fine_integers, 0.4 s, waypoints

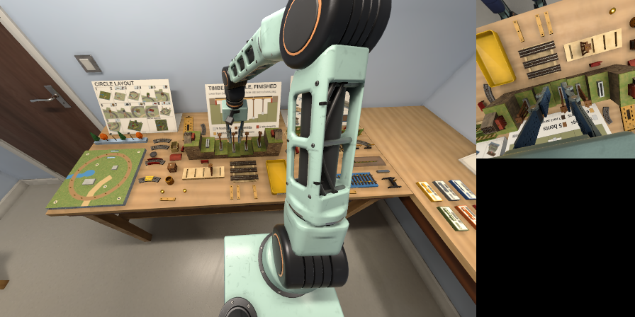R 515 114 175, 0 1 -100, 0 100 1, 29. Base. Camera -6 131 698, 61 -4 -79, -6 -100 0
51548,11427,17520,20,31402,184,2915,0,0,0

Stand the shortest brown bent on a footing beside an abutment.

44585,23656,14119,37,31408,165,2916,-2,-6,0
